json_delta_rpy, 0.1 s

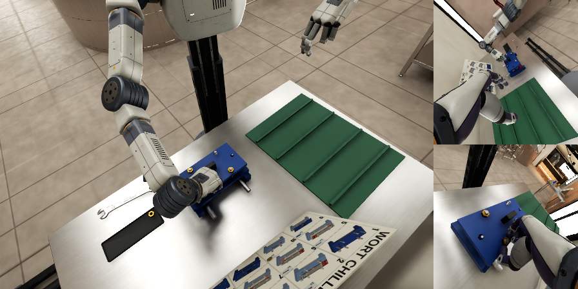R 589 -185 84, 0 0 -100, -68 73 0, 13, tips 17 27 106, 17 66 107, 7 43 74, -10 40 66, -22 39 59. L 388 242 347, 0 0 -100, -37 93 0, 70, tips 15 -5 125, 24 -89 125, 6 -89 125, -10 -40 66, -22 -40 59. Base. Camera 898 -171 745, -57 9 -82, 29 95 -10

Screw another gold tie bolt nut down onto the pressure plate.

{"right": {"grip": 0.08, "thumb": {"thumb_x": 0.1, "thumb_y": 5.1, "thumb_z": 0.0}, "index": {"index_x": 0.0, "index_y": -4.8, "index_z": 0.1}}}
